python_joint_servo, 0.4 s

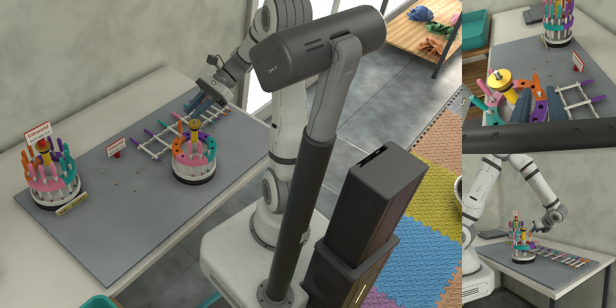R joints 26 21 121 52 80 -143, 454 3 188, 1 86 -51, 100 -4 -5, 22. Torso joints 402. Base. Camera -361 610 1033, 51 -49 -70, -64 -76 6
arm.servo_j([0.448, 0.368, 2.117, 0.914, 1.389, -2.491])
arm.gripper.move(0.022)
torso.move(0.402)
base.move(0.000, 0.000, 0.000)

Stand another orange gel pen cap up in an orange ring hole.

arm.servo_j([0.446, 0.362, 2.028, 0.796, 1.257, -2.165])
